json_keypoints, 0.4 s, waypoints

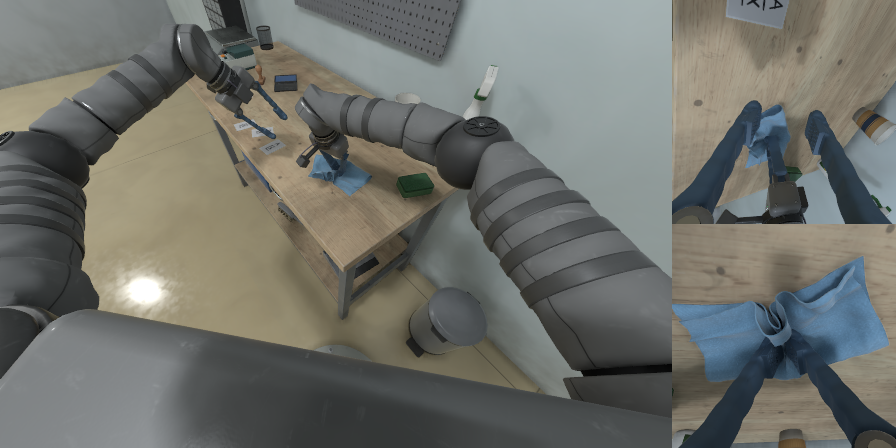R 654 95 917, 30 -16 -94, 46 89 0, 3. L 689 293 1033, 33 -46 -82, 73 -42 53, 49. Camera 91 12 1416, 57 9 -82, 16 -99 0
{"right": {"points": [617.6, 113.6, 1030.3, 648.4, 84.6, 917.4, 659.0, 105.0, 917.4]}, "left": {"points": [649.1, 348.6, 1131.9, 714.6, 278.6, 1051.8, 663.9, 308.0, 1014.7]}}

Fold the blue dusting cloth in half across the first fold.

{"right": {"points": [617.7, 113.7, 1030.2, 649.1, 86.0, 917.4, 658.4, 103.7, 917.4]}, "left": {"points": [648.9, 348.6, 1132.0, 714.4, 278.7, 1051.8, 663.8, 308.0, 1014.8]}}
